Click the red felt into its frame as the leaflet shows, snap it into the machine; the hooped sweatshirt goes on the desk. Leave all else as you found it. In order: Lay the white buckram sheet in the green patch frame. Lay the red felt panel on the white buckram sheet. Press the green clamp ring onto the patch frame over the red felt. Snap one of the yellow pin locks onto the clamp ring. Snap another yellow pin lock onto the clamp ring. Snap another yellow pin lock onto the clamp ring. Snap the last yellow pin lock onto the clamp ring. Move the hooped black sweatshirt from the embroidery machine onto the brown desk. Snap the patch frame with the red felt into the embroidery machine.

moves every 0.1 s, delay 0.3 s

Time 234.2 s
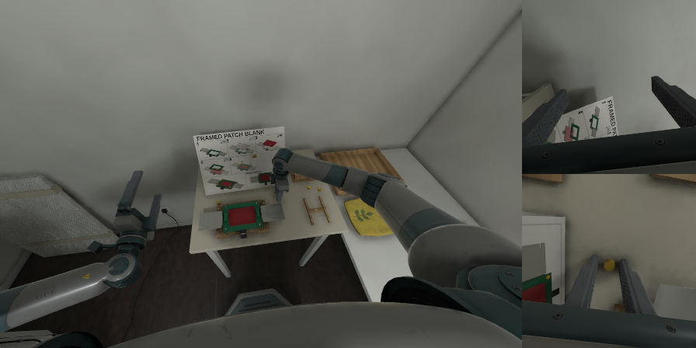C551 R521693371500600500513500401033e591612324 L402625342486500599500400500128e342597236 E492551

hold
R501492499
R501478499
R497464497
R490455493
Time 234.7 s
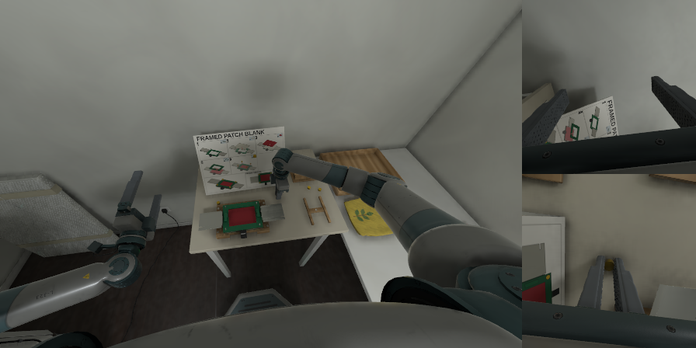C551 R521692371500600500513500401015e591612324 L402626342486500599500400500128e342597236 E492551

R476459486
R461473477
R449487470
R444496467e458508507
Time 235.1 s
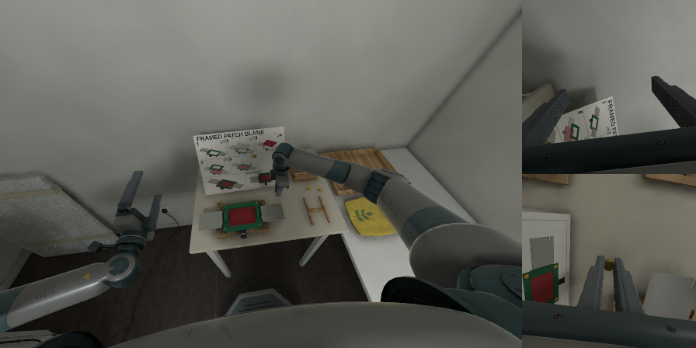C551 R519681370500600500513500401015e592608327 L402625342486500599500400500128e342597236 E492551

R449499471
R460499477
R474499484
R487499491
